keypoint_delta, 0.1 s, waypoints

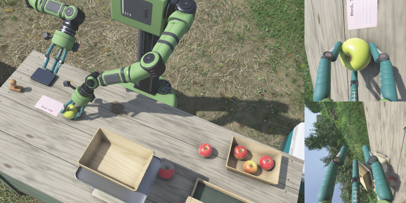R -338 980 746, -38 51 -78, -6 82 57, 40. L -312 1287 723, -55 79 -27, -2 31 95, 66. Camera 1318, 5 85 53, 100 -6 0

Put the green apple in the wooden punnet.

R500501499500499500499499500 L499484500504500494502502505
